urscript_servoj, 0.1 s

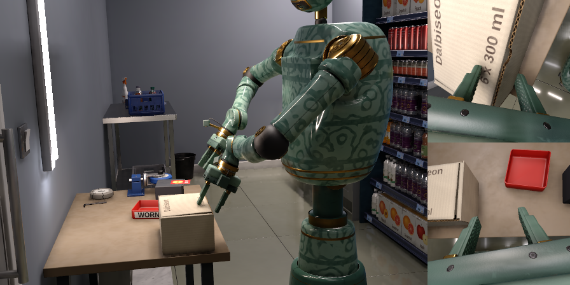R joints 41 76 -87 130 19 -59 98, 358 -304 996, 63 7 -77, 11 -99 0, 60. L joints 50 6 -96 89 48 -96 30, 389 -43 923, 48 -3 -88, -88 4 -48, 54. Torso joints 499. Base. Camera 651 1542 1417, -17 -97 -18, -98 18 -4
servoj([0.7092, 1.3182, -1.5237, 2.2707, 0.3319, -1.0308, 1.7181]) # right
rq_move(116) # right
servoj([0.8676, 0.1002, -1.6671, 1.5537, 0.8391, -1.6766, 0.5201]) # left
rq_move(129) # left
set_torso([0.499])
set_base([0.000, 0.000, 0.0000])

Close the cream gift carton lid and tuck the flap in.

servoj([0.8596, 0.0978, -1.6749, 1.5278, 0.8253, -1.6421, 0.5056]) # left
rq_move(122) # left
set_base([0.000, 0.000, -0.0003])
